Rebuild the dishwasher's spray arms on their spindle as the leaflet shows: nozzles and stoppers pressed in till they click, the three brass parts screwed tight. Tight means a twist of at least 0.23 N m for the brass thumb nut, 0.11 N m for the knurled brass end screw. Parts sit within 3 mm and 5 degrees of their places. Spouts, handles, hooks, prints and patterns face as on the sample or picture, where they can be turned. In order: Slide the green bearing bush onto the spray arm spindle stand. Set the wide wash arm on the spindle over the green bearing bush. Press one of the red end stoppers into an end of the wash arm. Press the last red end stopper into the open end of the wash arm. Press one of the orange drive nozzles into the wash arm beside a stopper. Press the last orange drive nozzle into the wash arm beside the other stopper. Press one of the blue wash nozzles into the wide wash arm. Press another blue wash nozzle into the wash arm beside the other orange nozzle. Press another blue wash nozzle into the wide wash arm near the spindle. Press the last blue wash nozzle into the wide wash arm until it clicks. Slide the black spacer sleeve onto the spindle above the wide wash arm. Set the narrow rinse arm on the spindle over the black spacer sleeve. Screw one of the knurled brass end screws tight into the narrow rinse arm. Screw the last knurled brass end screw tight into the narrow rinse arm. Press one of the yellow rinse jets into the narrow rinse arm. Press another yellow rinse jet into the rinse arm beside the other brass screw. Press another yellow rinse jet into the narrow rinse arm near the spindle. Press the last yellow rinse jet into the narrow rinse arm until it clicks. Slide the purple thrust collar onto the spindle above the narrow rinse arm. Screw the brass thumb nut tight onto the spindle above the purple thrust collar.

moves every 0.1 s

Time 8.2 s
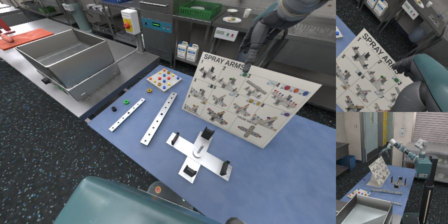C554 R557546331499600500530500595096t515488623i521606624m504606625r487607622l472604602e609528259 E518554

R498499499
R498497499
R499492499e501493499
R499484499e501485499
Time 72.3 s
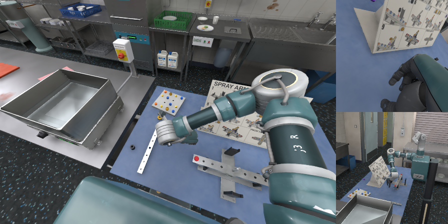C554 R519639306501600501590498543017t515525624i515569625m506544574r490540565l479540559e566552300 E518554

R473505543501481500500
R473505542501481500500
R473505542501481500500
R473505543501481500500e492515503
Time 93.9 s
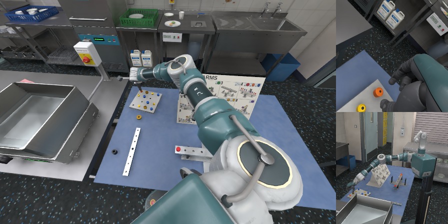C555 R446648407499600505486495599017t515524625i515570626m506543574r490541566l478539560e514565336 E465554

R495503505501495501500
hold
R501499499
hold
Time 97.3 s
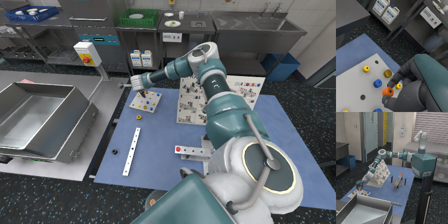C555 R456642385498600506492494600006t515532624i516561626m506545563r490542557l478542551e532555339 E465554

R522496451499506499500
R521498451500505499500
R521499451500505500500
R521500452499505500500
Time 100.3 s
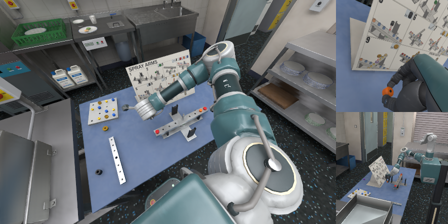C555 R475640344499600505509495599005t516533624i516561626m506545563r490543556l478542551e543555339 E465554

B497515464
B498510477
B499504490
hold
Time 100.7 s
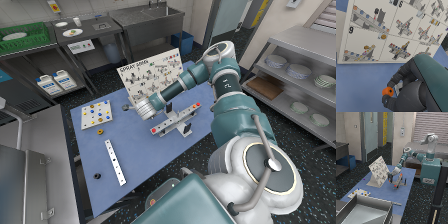C555 R475640344499600505509495599005t516533624i516561626m506545563r490543556l478542551e544555339 E465554

hold
hold
hold
hold
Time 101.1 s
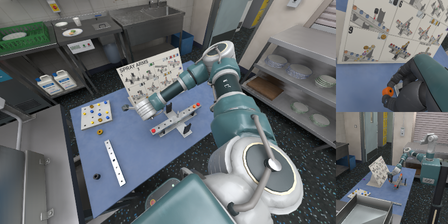C555 R475640344499600505509495599005t516533624i516561626m506545563r490543556l478542551e543554338 E465554

hold
hold
R503497493500501500500
R506494486500502500500
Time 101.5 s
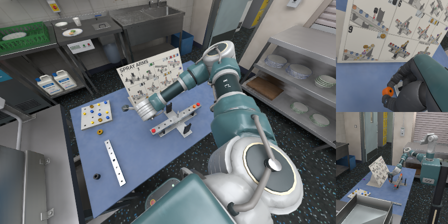C555 R476639342499600505510495599005t516533624i516561626m506545563r490543556l478542551e543554338 E465554

R511493476500503500500
R514494468500504500500
R516493464500504500500
R516492466500504500500
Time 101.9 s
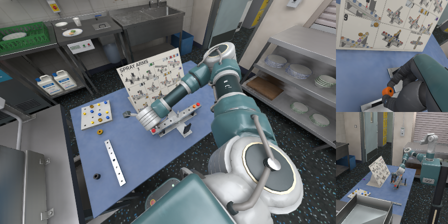C555 R482636330499600505515495599005t516533624i516561626m506545563r490543556l478542551e544555338 E465554

R513493473500503500500
R509496481500502499500
R504498489500501499500
hold
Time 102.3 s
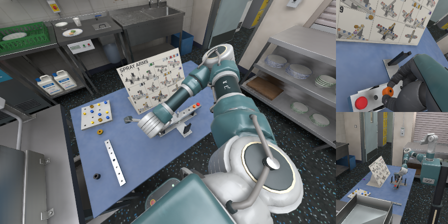C555 R486634323500600506518495598005t516533624i516561626m506545563r490543556l478542551e544557339 E465554

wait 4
R499500499
hold
hold
hold
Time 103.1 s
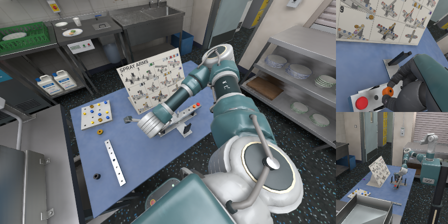C555 R485635324500600505518495598005t516533624i516561626m506545563r490543556l478542551e544557339 E465554

R499506498501500500500t502516495i503482493
R499512497503500500500t502519494i503480492
R499516497i503480492
R499516498
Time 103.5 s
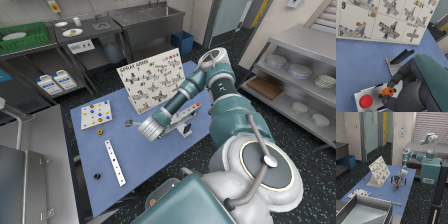C555 R485639323500600508518492598005t516533624i516560625m506545563r490543556l478542551e541560339 E465554

R500513499t502520493
R500509499501500500500
R500507498
R500507498
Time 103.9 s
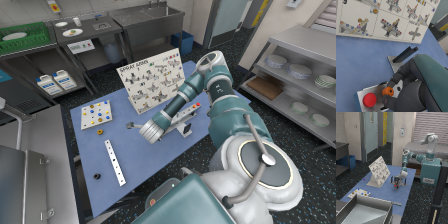C555 R485643323500600509518491598005t515533624i516560625m506545563r490543556l478542551e540562339 E465554

hold
hold
hold
R501506498t504528489i504472487
R502508498t505531486i506469484
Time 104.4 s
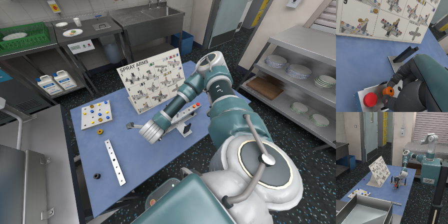C555 R485643324499600509518491598005t515533624i517560625m506545563r490543556l478542551e540563339 E465554

R502509498t505532486i505468484
R502511499
R503512499t503532485
R503513499
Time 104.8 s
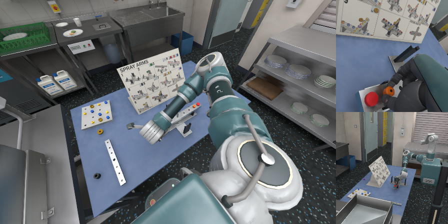C555 R485644324499600509518491598004t516534624i516560625m506545563r490543556l478542551e540563340 E465554

R503513499
R503513499
hold
hold
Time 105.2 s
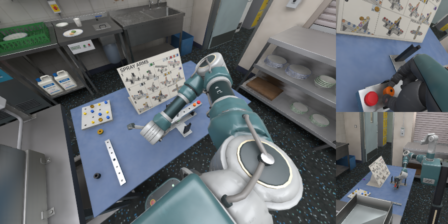C555 R485645324499600509518492598004t515534623i516560625m506545563r490543556l478542551e540564340 E465554

hold
hold
R502506499t501517495i502483494
R501503499t500501500i500499500
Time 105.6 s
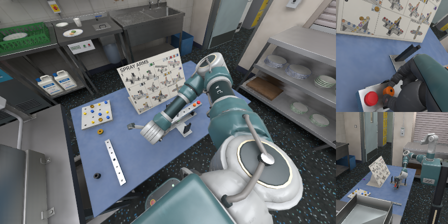C555 R485645324499600509518492598004t515534623i516561625m506545563r490543556l478542551e540564339 E465554

R501501499t500499500i500501500
R500500499t500498500i500501500
Rt500497500i500501499
R500499498t500497500i500502500
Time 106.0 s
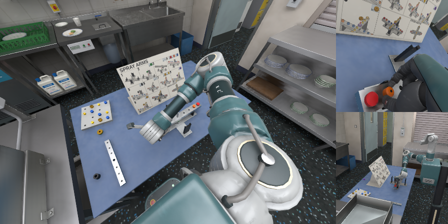C555 R485645323500600508518492598008t515532623i516563626m506545563r490543556l478542551e540563339 E465554

R500498498t500493501i500505500m500499504r500499502l501498502
R500497498t500493501r500498506l500499503
R499495498t500496501i499503500m500499508r500499505l500498506
R500492498t500499500r500499503
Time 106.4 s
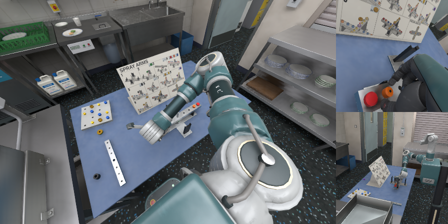C555 R485644323500600508518492598016t515525624i516568626m506543567r490541561l478540555e540563339 E465554

R500488499m500501504r500500502l500500502e503489501
R498486499t500499500i500501500m500500502r500500502l501500502
R488486502500499500500t500499500m500500502r500500502
R477489505500497500500m500500502r500500502l501499502
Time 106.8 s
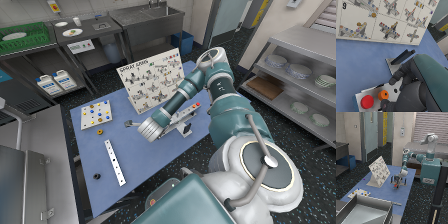C555 R484639323500600508518492598017t515525624i515569626m506543572r490541563l478540558e539559339 E465554

R463494509500495500500m500500502r500500502
R453499511499494500500l500500501
R447502513499493500500r500499502
R447504514500493500500
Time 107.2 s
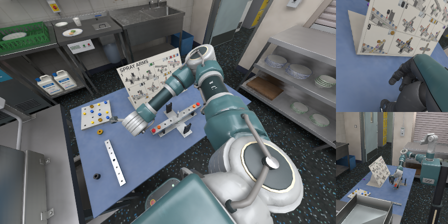C555 R468637328500600507511493599017t515524624i515570626m506543574r490541565l479539559e527557339 E465554

R447506513500493500500
R447507513500493500500
R447508513500493501500
R448508514500493501500
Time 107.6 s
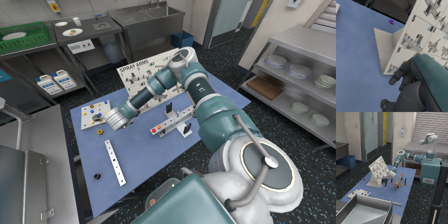C555 R444641334499600507499493600017t515524624i515570626m506543574r490540566l479539560e513559337 E465554

R448508514500493501500
R447508513500493501500
R447509513500493501500
R447509513500493500500
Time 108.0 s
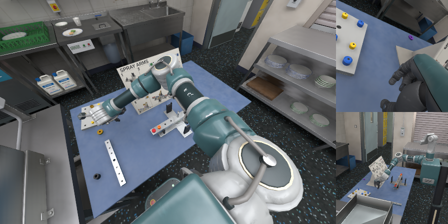C555 R424644339499600506491494599017t515524624i515570626m506543574r490540566l479539560e498562332 E465554

R449508513500493500500
R453507512500494501500
R464505510500495501500
R475503506500496501500
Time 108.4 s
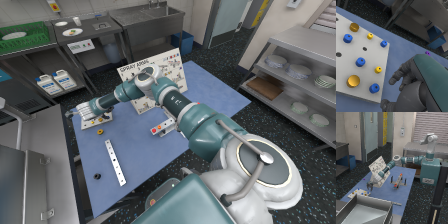C555 R404647345498600505482495598017t515524624i515570626m506543574r490540566l479539560e485567324 E465554

R488501503
R496500500
hold
hold
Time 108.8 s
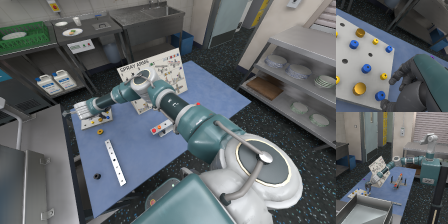C555 R399648346498600504479495598017t515524624i515570626m506543574r490540566l479539560e483568322 E465554

hold
R501507499
R501514499
R501517499
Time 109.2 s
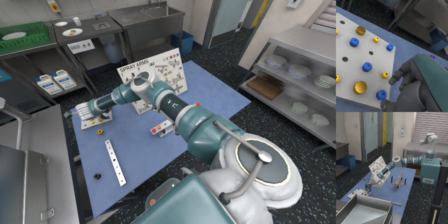C555 R399651346498600504479495598017t515524624i515570626m506543574r490540566l479539560e483570322 E465554

R500515498501500500500t500503500i500496500
R500510498t500505500i500494500
R500505498i500494500
Rt500504500i500494500
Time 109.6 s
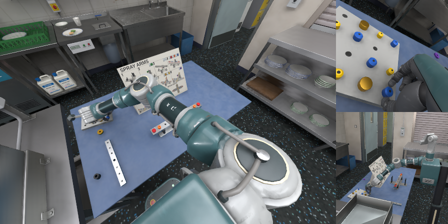C555 R399656346498600505479494598011t515528624i515565626m506543574r490540566l479539560e482572320 E465554

Rt500504500i500494500
Rt500504500i501493500
Rt500501500i500496499
Rt500505498i501493497m500500499r500501499l500500499
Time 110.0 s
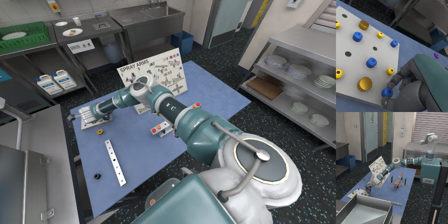C555 R399656346498600505479494598007t515530625i516560626m506543574r490540566l479539560e482572320 E465554

Rt501510497i502490496m500500497r500500497l500500497
Rt502513496i502489496l501500497
Rm500500497r500500497
Rm500500497r500500497l501501498
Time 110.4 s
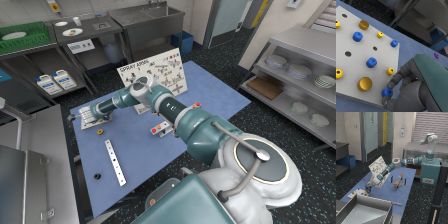C555 R399656346498600505479494598006t515530624i516559625m506543571r491540563l479539557e482572320 E465554

R500496499t501512497m500500497l500500498
R500492499m500500497r500500497l500500498
R500487499m500500497r500500497l500500498
R502484498
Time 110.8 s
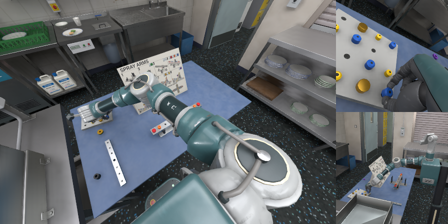C555 R399653346497600505479494598006t515530624i516559625m506544567r491540560l479540554e482571321 E465554

R512482499t502512497m500500497r499501497l500501498
R524483500
R538484502
R547483502m500501498r500501499l500501499
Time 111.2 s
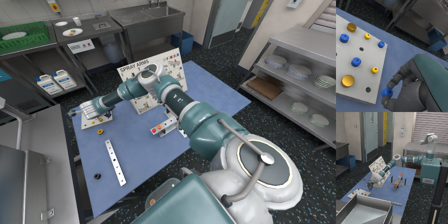C555 R408646347497600506479494598006t515531624i516559625m507544564r490541557l479541552e491564328 E465554

R553484502
R554486502
R554487502r500501499
R554487502
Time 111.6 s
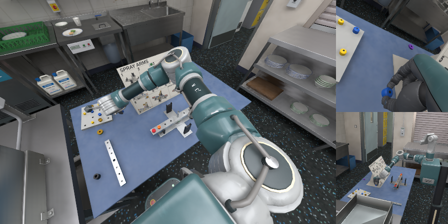C555 R427640348497600506479494598007t515531624i516559625m507545563r490541557l478541551e511557337 E465554

R554488502
R554489502
R554491502
R555492502
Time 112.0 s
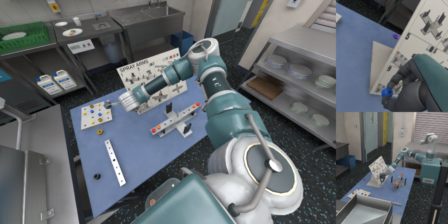C555 R453635350497600506479494598007t515531624i516559625m507545563r490542556l478541551e533552339 E465554

R555492502
R555492502
R554493502
R554494502e558496480
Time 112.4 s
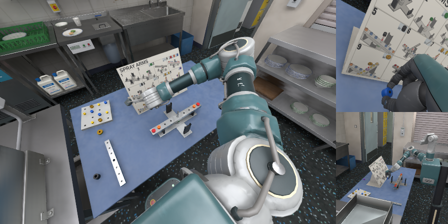C555 R475632352497600506479494598007t515531624i516559625m507545563r490542556l478541551e557551335 E465554

R554495502e560502474
R555497501e562509467
R556498502e561512460
R555499503e556511455
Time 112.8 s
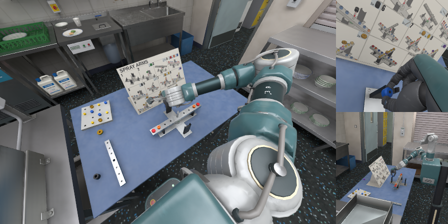C555 R498630353497600506479494598007t515531624i516559625m507545563r490542556l478541551e582553322 E465554

R554501502e551511451
R554502502
R552505503
R548507503
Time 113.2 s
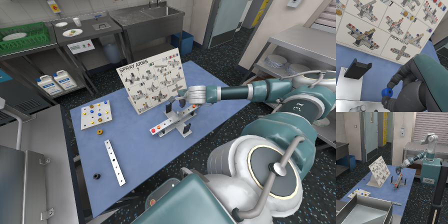C555 R520631355497600506479493598007t515531624i516559625m507545563r490542556l478541551e601557302 E465554

R538509502
R526507501
R512504500
hold
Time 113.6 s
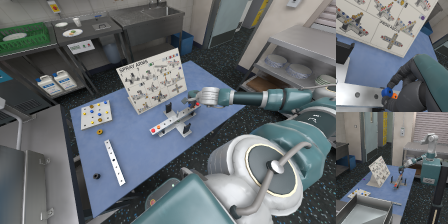C555 R532634356497600506479493598007t515531624i516559625m507545563r490542556l478541551e607558292 E465554

hold
hold
Rt503512496i501490497r500501500
R499501499t503515495i501488496
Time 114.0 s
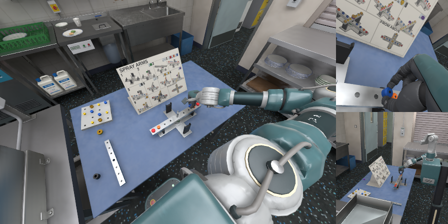C555 R532634356497600506479493598007t515531624i516559625m507545563r490542556l478541551e607558292 E465554

R498506500499500499500t503520493i503483493
R498512500498500498500i503481493
R498515500
R498515500499500499500t502520493
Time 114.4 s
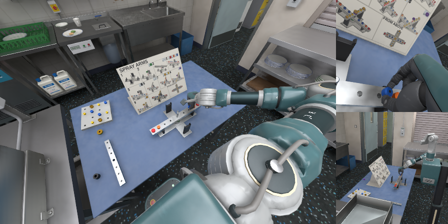C555 R532639357499600504479496598006t516532624i516560625m507545563r490543556l478541551e605557296 E465554

R499512499
R500509498
R500508498
R501507499
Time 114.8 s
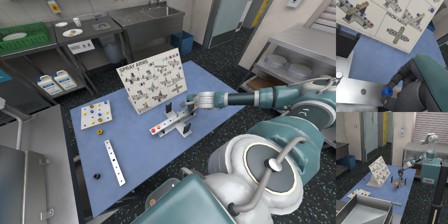C555 R531643357499600504479496598005t516532624i516560626m507545563r490543556l478541551e604557298 E465554

R501506499
hold
hold
R502507498t503527489i505472487
